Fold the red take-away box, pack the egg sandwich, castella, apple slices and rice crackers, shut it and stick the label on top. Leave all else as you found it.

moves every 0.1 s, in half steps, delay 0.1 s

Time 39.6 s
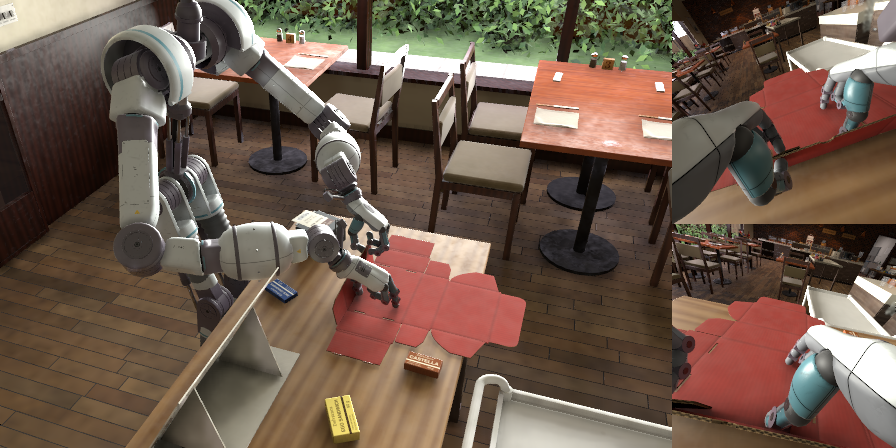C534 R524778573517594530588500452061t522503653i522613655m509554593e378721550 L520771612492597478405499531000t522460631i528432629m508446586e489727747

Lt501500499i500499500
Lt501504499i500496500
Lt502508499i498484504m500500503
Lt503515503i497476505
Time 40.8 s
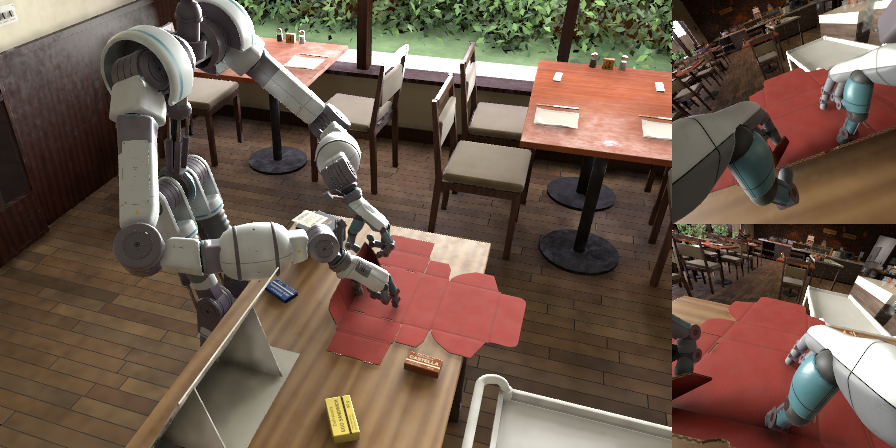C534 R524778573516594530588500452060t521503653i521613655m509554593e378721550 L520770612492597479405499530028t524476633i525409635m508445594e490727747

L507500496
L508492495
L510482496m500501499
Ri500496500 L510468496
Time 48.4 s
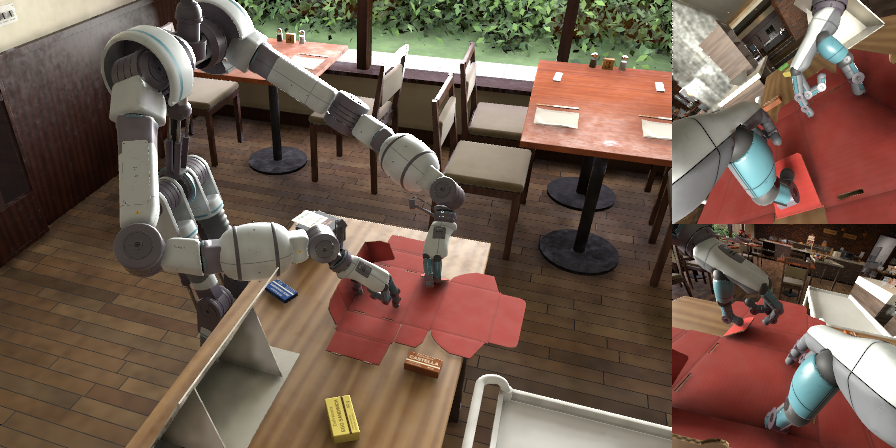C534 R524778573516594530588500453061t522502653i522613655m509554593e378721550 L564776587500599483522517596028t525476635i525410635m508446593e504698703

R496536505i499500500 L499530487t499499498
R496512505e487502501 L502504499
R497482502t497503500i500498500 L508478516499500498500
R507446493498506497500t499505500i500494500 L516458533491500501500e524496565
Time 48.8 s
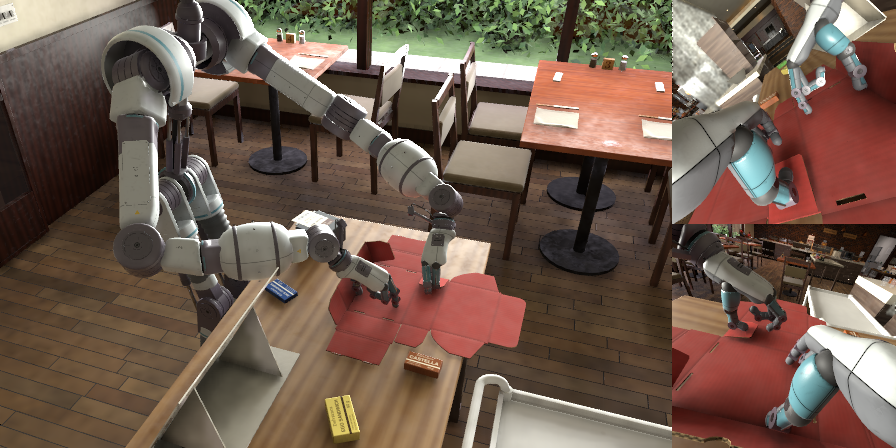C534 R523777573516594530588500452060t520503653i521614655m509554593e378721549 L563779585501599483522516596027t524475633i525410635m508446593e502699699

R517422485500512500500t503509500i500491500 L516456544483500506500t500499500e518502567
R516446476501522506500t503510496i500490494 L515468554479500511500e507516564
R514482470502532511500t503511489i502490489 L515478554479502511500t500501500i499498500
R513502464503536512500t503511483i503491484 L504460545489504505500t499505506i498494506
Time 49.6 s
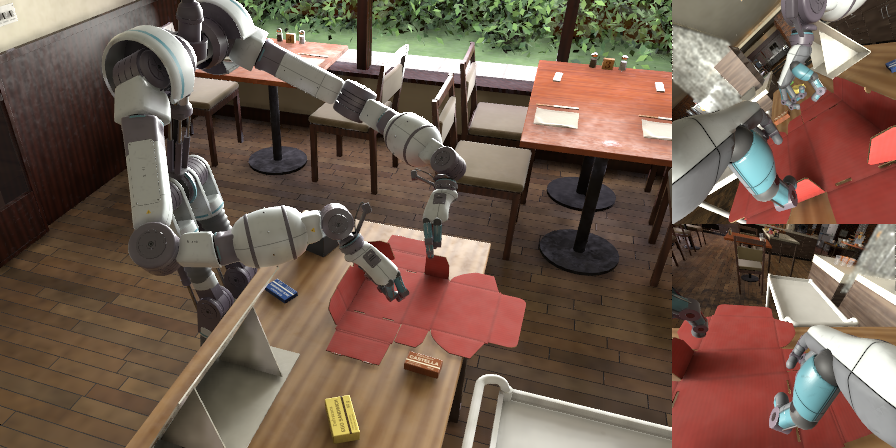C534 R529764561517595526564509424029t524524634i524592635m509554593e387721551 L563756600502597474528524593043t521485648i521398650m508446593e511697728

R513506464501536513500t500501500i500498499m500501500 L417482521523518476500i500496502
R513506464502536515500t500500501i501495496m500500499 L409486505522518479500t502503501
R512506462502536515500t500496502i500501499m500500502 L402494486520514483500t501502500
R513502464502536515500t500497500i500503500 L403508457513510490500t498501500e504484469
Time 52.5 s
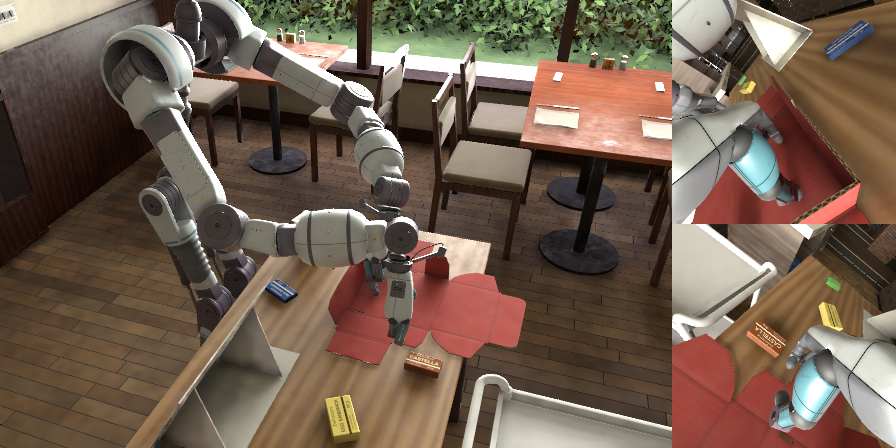C534 R538773534508597523474524407027t524526633i525591635m509554593e427717567 L530778593520598491543500590054t521493654i521393655m508446593e509699726

R498558501 Lt502478499i502518500
R504540500 Lt503478499i503517500m500500496
R510522505 Lt503484500i503512500m500500496
R513514513 Lt503492500i502507500m500500496
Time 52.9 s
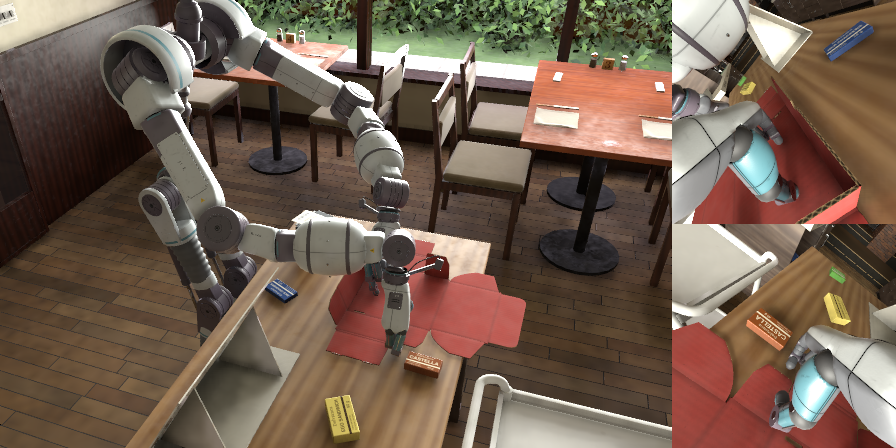C534 R537782535509597522473524407026t524526633i525590634m509554593e426720569 L529778592520597490544500590048t518489653i520395655m508446588e509699726

R516514525 Lt504496500i502504500m500500496
R517512527 Lt504498500i502502500m500500496
R512502519503500501500i500500502 Lt504499501i502501501
R509494506504500500500 Lt504500501i502500501m500499499
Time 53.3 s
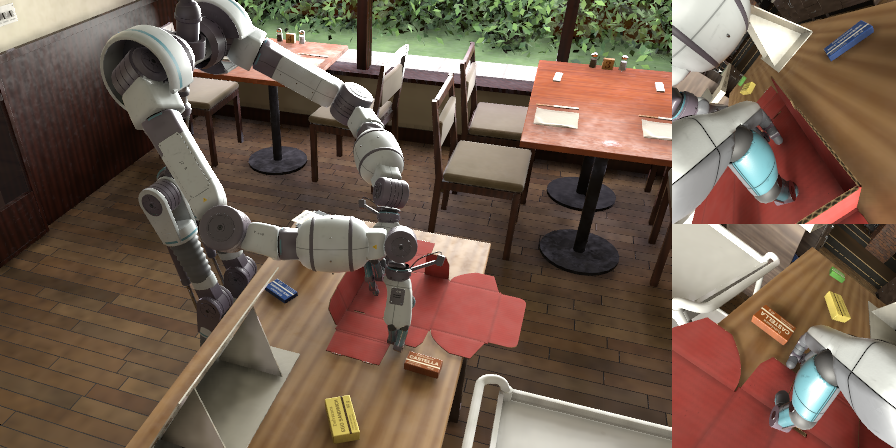C534 R538782539509597521473523406027t524526633i525592634m509554593e427720571 L529778593520597490543500590048t518489652i520395654m508446583e509699726

R507488503i500497501 Lt504501501m500500502
R507480503504500500500i500495499 Li501498500m500500504
R509476506506500499500i500494499 Lm500500504
R511474510505498497500 Lt503502500m500500504
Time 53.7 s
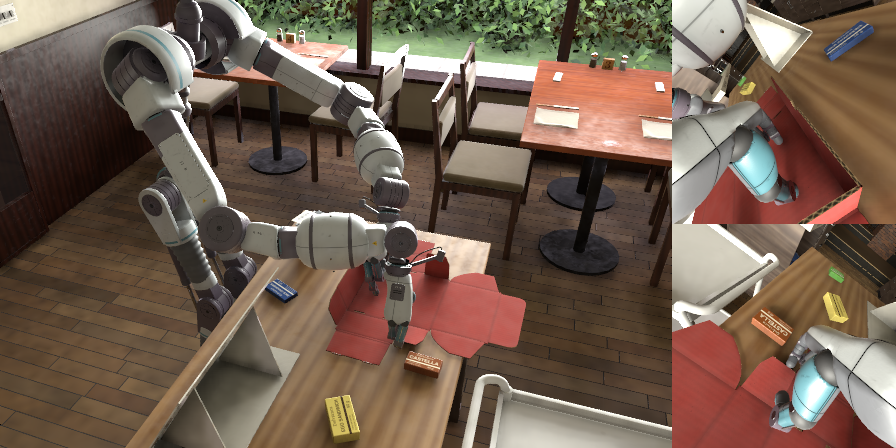C534 R539778540510597523473525407028t524526633i524594637m509554593e427720570 L529778592520598490544500590048t518489653i520395654m508446585e509699726

R511474517504496495500i501493498
R512476519502496496500i501492498 Lm500500502
R511490514 Lm500500502
Ri501492498
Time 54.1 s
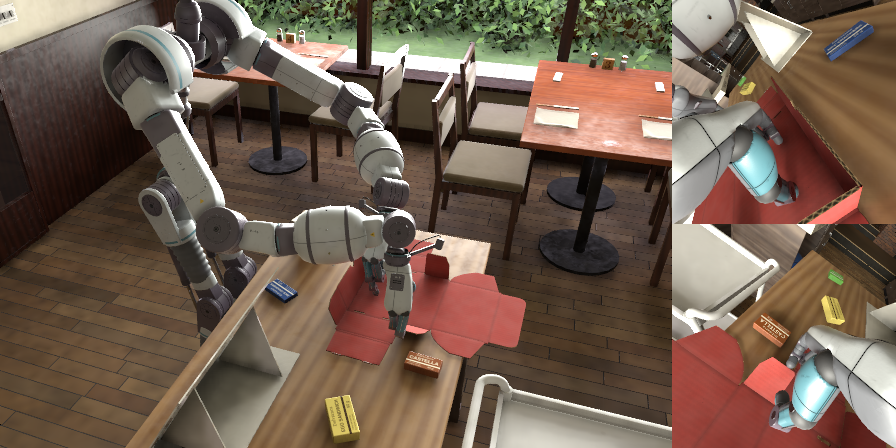C534 R539771542513596524475527407028t525526633i524593635m509554593e426720569 L529778592520597490544500590049t518489652i520395654m508446589e509699726

R509510506 Li501498501
Ri501493499 Lm500500501
hold
hold
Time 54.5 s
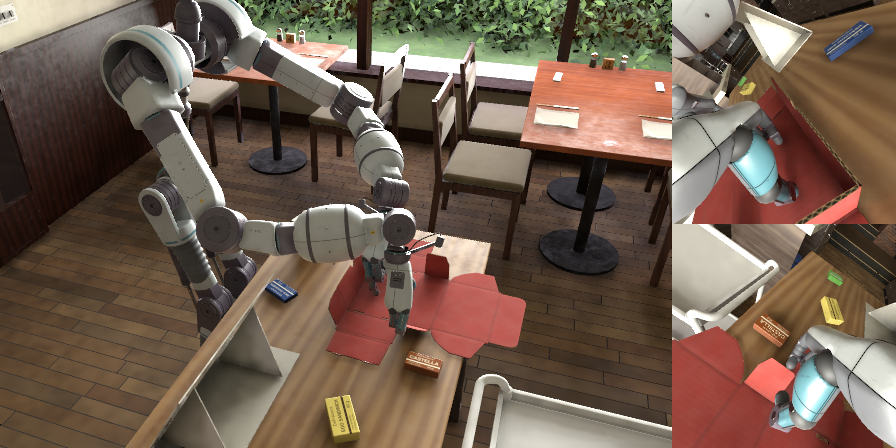C534 R539770542513596524475527407026t524526633i525590634m509554593e426720569 L529778592520597490544501590049t518489652i520395654m508446590e509699726

hold
R512500519503496498500i500496500
R518486533506494494500i500496501e493504497
R522482547510492489500e491508501
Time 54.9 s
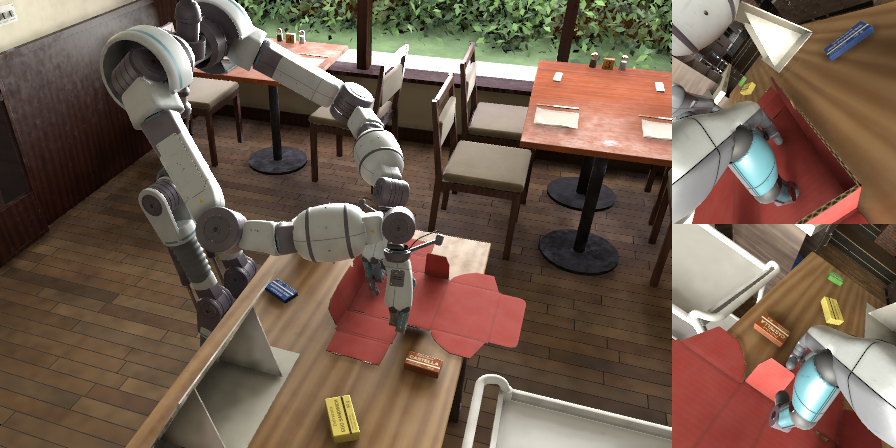C534 R540768544514596525476528407026t524526633i525589634m509554593e426720569 L529778592520597490544501590049t518489652i520395654m508446591e509699726

R523492552513492487500i500497501
R523504552519492488500i499500502
R523514549521494489500i499503503
R522524547513494494500i498506503
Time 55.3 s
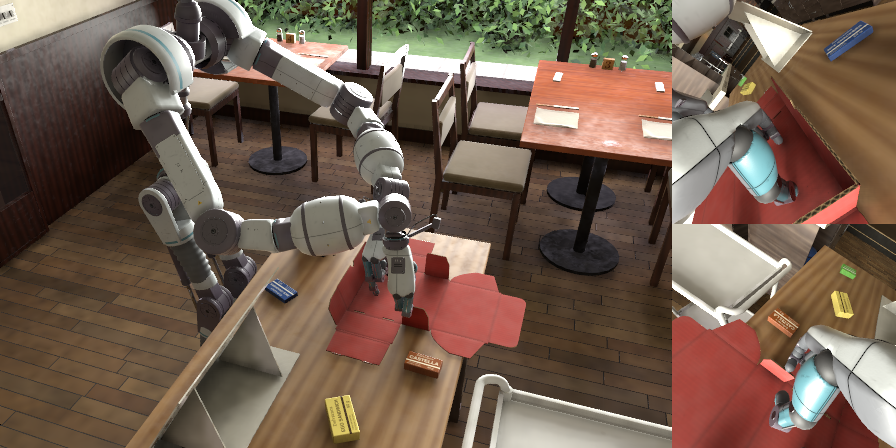C534 R544764554521592534483537409023t524526633i526583633m509554593e424722570 L529778593520597490543501590048t518488652i520395654m508446591e509699726

R521534546500494500500i498508503
R522536538492496503500i499505501
R518540533492498503500
R515542528500500500500i499502500
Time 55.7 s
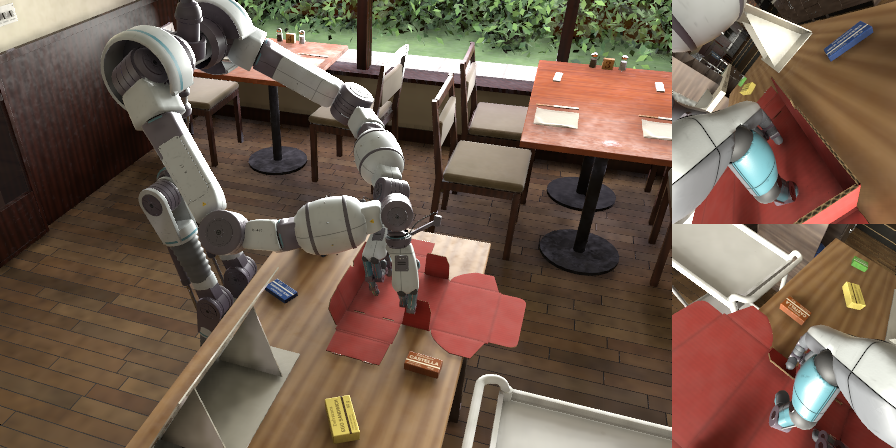C534 R547769563521592534486537408027t524526633i524591636m509554593e425725574 L529778593520597490544501590048t518489652i520395654m508446591e509699726

R512538523506500499500
R512534519506500499500
R510528513504500500500i500499499
R503506493500500500500e499496494
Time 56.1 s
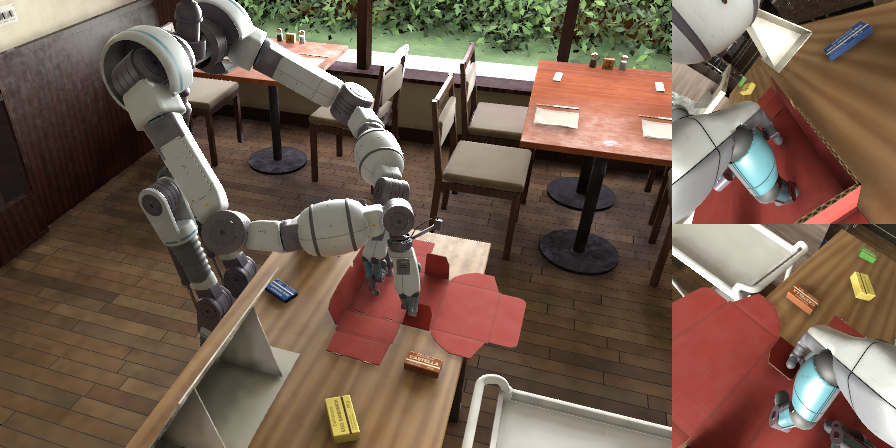C534 R549775568522591536487539409028t524526633i524593636m509554593e426727578 L529778593520597490544501590048t518489652i520395654m508446591e509699726

R496484474497500502500e495488480
R491468459i500499500e492484472
R487470456503500501500
R485474450506504501500
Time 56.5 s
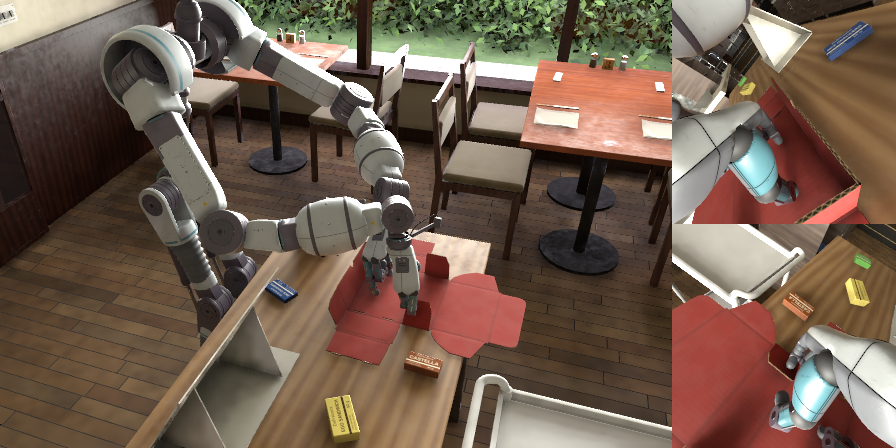C534 R547771563521591534487537408027t524526633i525591635m509554593e426726575 L529778593520598490544501590048t518489652i520395654m508446591e509699726

R489484445t500502500i500498500
R508504448492502505500t500505500i501495500
R526520451476500510500i501495500
R536528456466498514500t500504500i501495500
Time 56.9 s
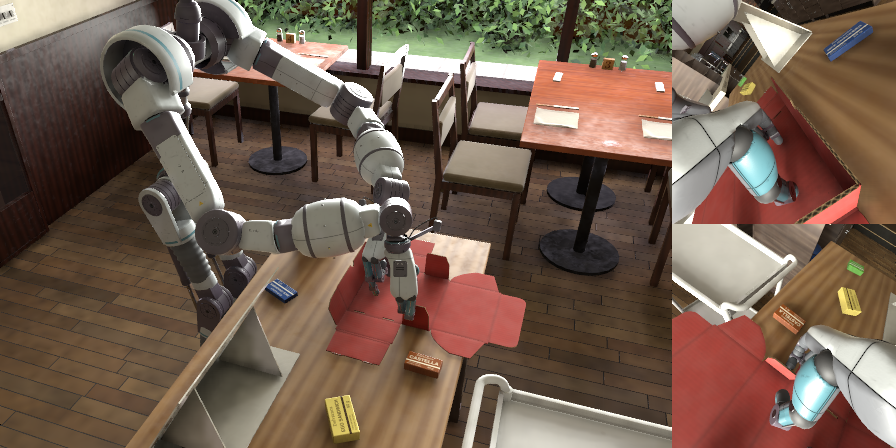C534 R546767553520593532484535408022t524529633i525587635m509554593e425723571 L529778593520597490544501590048t518489652i520395655m508446591e509699726

R536528456465496512500i501495500
R524522471476498508500i500495500
Rt499502500i500495500
Rt499503500i500495500
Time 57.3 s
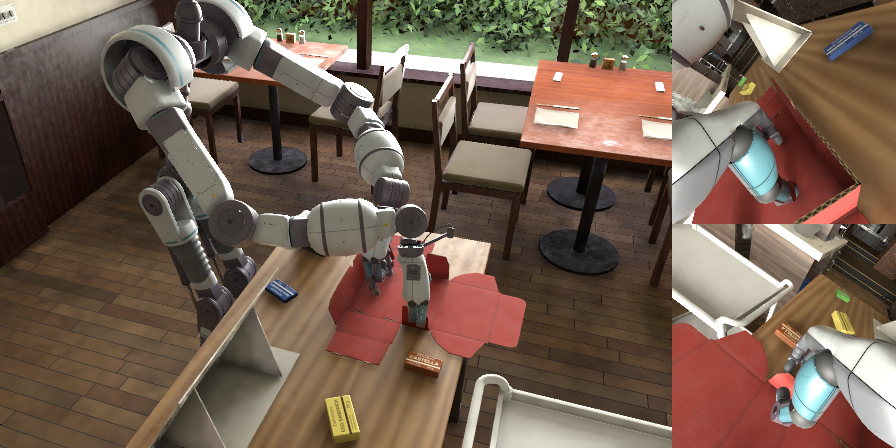C534 R551770546513598514484516403016t524532633i526581635m509554592e433718573 L529778593520597490544501590048t518489652i520395654m508446591e509699726

Rt500504500i501495500
Rt500504500i500495500
Rt500503500i500495500
Rt500503500i501495500
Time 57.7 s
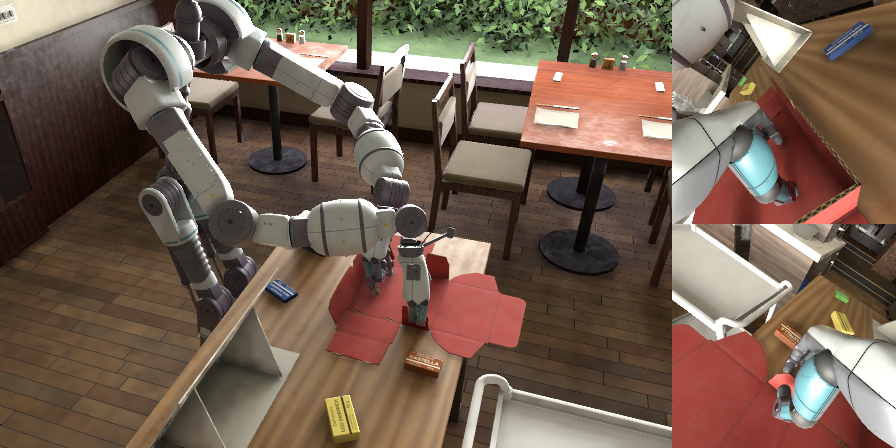C534 R551770546513598513484515403008t524536633i527575635m509554592e433718573 L529778593520597490544501590048t518489652i520395654m508446591e509699726

Rt500503500i501495500
Rt500504500i500500499
Rt500505500i499502500
Rt500505500
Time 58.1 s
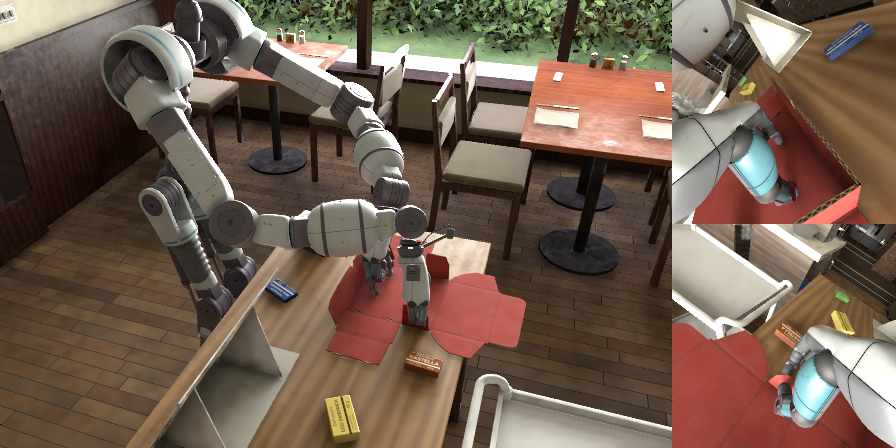C534 R551771546513598513484515403002t524540633i527571635m509554593e433718573 L529778593520598490544501590048t518489652i520395654m508446591e509699726

Rt500505500
Rt500505500
Rt500504500
Rt500504500
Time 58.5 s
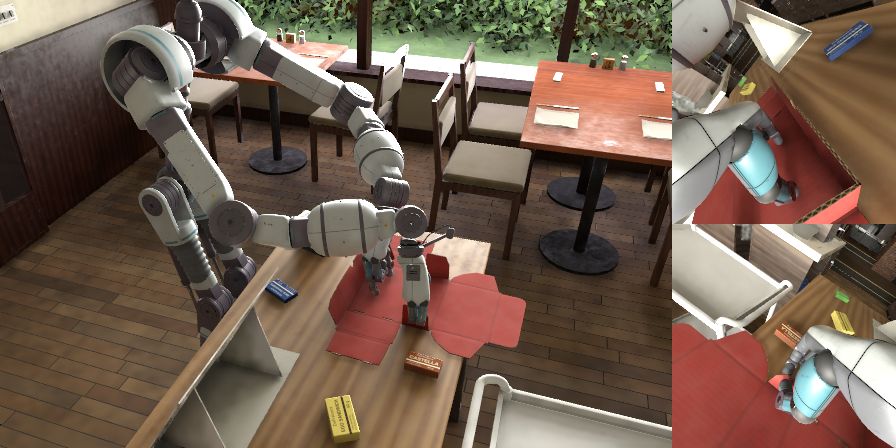C534 R551771546514598513484515402000t524546634i527573635m509555593e433718573 L529778593520597490544501590048t518489652i520395654m508446591e509699726

Rt501501499i501497499m500500499
R503506498t502508494i502490495m500500497
R497504499t502516490i503484491m500499496
R497502499t503519488i504483489m500500496
Rm500500496
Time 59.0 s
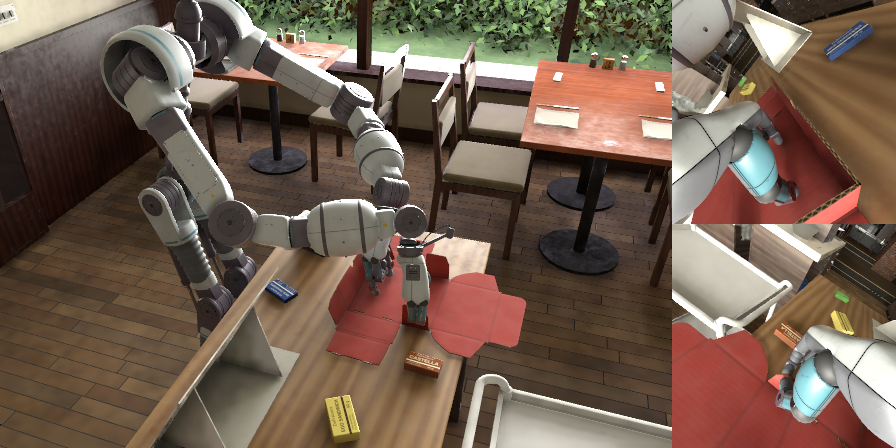C534 R550771546513598513484515403000t525549632i527569634m509555590e432718573 L529778593520598490544501590048t518489652i520395654m508446591e509699726

R503506501t503519489i504482490m500500496
R503506501501498502500m500500496
Rm500500496
R506508501m500500496
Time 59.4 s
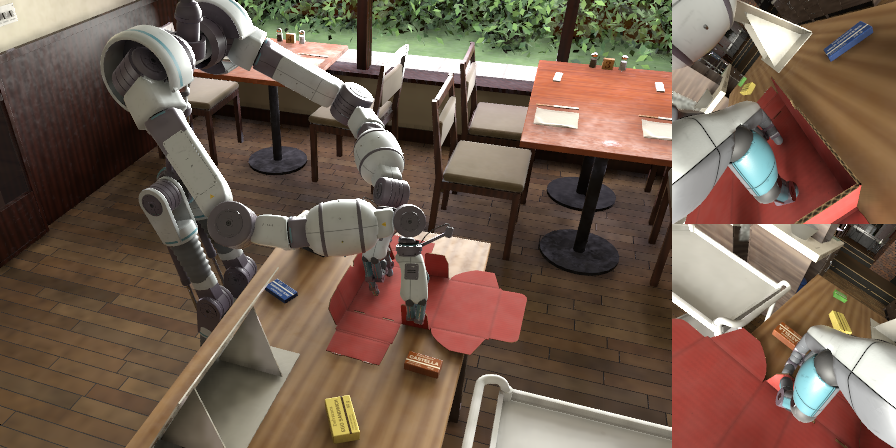C534 R549770546513598513483515403000t525549633i527569634m509555585e432718572 L529778593520598490544501590048t518489652i520395655m508446591e509699726

hold
R500502504502500499500m500500497
R493490507501504494500
R479482511501508490500i504482489m500501498e467514485
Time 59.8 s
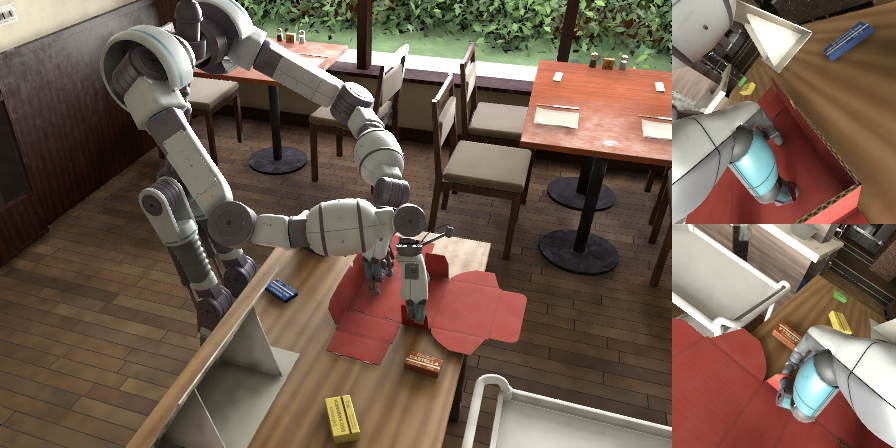C534 R549770546514598513483515403000t525549633i527569634m509555581e432719573 L529778593520598490544501590048t518489652i520395655m508446591e509699726

R466480517501512487500e454522484
R456484520501516487500e445528487
R451492523502518485500
R447500524502518485500
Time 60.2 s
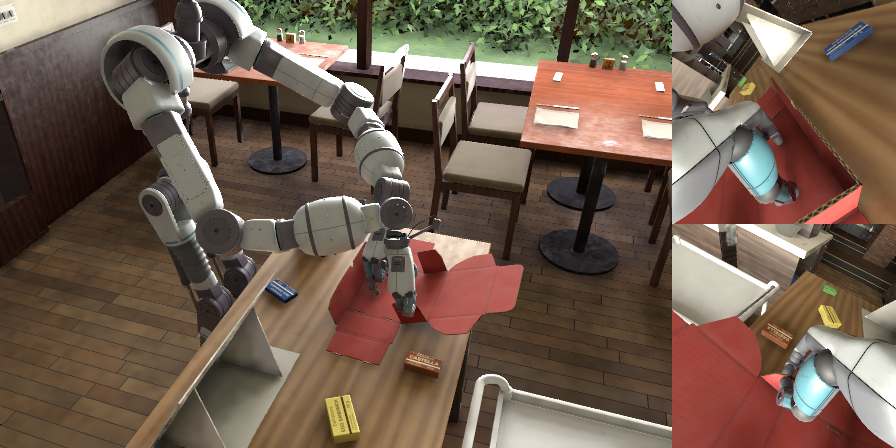C534 R543766549523597510475516404000t525550633i527569634m509556579e423723570 L529778592519598490544501590049t518489652i520395654m508446591e509699726

R444510523504518483500
R447520524504514483500
R452528521502508485500
R458532517500504488500e438526499
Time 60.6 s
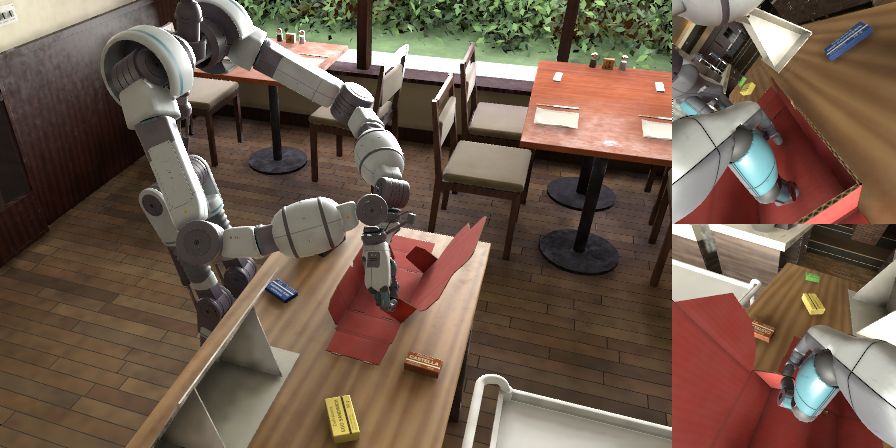C534 R532766553537593507467520408000t523550633i527570635m509556579e409731570 L529778592519598490544501590049t518489652i520395654m508446591e509699726

R466534514501502494500e452518499
R478532509503502498500e468512501
R487528506
R494524501
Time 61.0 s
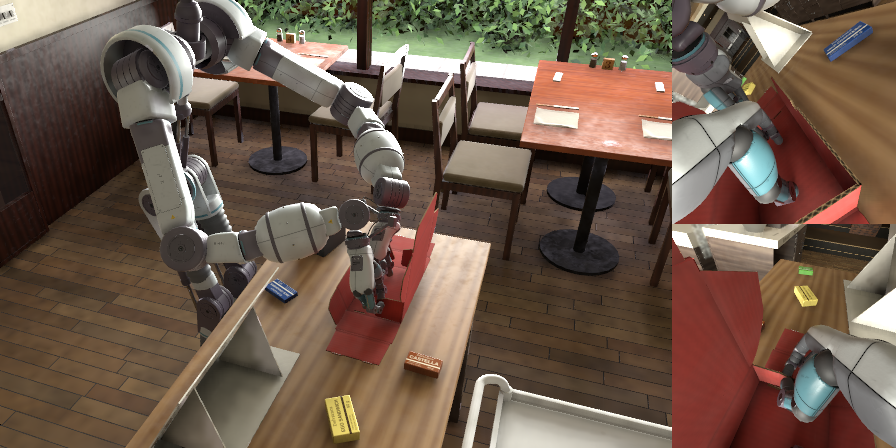C534 R525771556543590504466521408000t523550633i527570635m509556579e399735570 L529778593520598490544501590048t518489652i520395654m508446591e509699726

R498524501
R500524500
R500524500
hold
